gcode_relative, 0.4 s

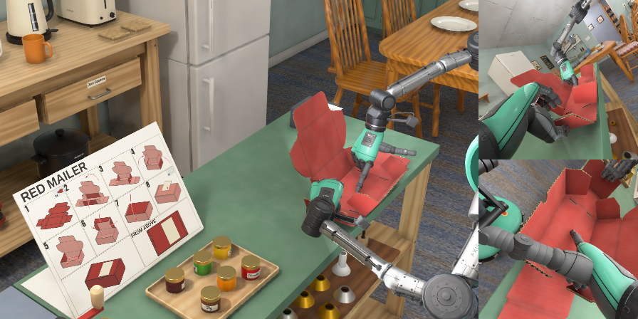R 473 -95 834, -2 -38 -93, 5 92 -38, 77, tips 122 1 32, 28 152 84, 6 34 82, -9 30 78, -19 32 72. L 443 200 887, 21 -58 -79, -27 74 -61, 43, tips 15 -17 124, 21 -75 125, 4 -75 125, -12 -76 122, -27 -78 109. Base. Camera -159 1433 1805, 51 -70 -50, -80 -60 1

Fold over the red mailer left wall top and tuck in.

T1 G91 G1 X0.6 Y0.1 Z-0.7 A0.0 B0.0 C0.0 S72.9
T2 G91 G1 X-1.1 Y-19.4 Z9.3 A-3.8 B-1.4 C-5.7 S41.4
